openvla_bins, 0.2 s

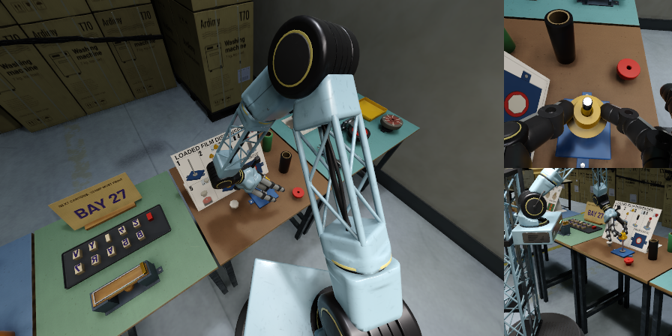R 52 53 931, 58 12 81, 58 64 -51, 29, tips 0 -29 175, 30 95 177, 0 24 177, -30 95 176. Camera 1709, 0 -62 -79

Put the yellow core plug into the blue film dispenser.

128 148 154 128 128 128 25 128 128 128 128 128 128 128 128 128 128 128 128
